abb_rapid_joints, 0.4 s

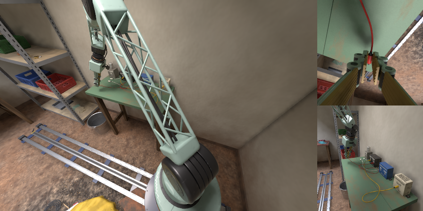R joints 12 46 81 30 41 -73, 1019 -101 82, 31 27 -91, -64 77 0, 11. Torso joints 36. Base. Camera 34 149 628, 47 -53 -70, -75 -66 0
MoveAbsJ [12.2,46.5,80.8,29.8,41.4,-72.9], vmax, fine, tool0;
g_MoveTo 11.4;
Set_torso [35.5];
Set_base [0.0,0.0,0.0];

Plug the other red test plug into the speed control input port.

MoveAbsJ [13.5,40.9,90.4,26.1,31.7,-55.8], vmax, fine, tool0;
g_MoveTo 0.5;
